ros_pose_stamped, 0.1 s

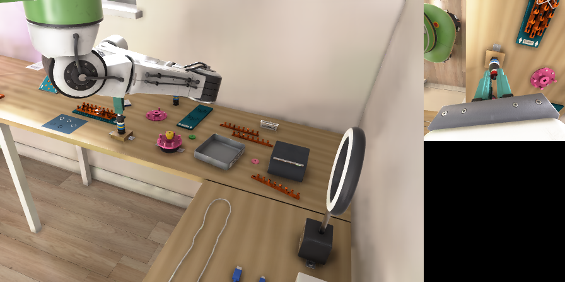R 607 264 120, 0 0 -100, 75 66 0, 16. Base. Camera 7 -635 684, 66 51 -55, 64 -76 7
pose: {position: {x: 0.6071, y: 0.2637, z: 0.1197}, orientation: {x: -0.414, y: -0.910, z: 0.001, w: 0.001}}
gripper: {position: 0.0158}
base: {forward: 0.0000, left: 0.0000, turn_left: 0.000}

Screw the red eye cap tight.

pose: {position: {x: 0.6073, y: 0.2634, z: 0.1194}, orientation: {x: -0.416, y: -0.909, z: 0.002, w: 0.000}}
gripper: {position: 0.0308}
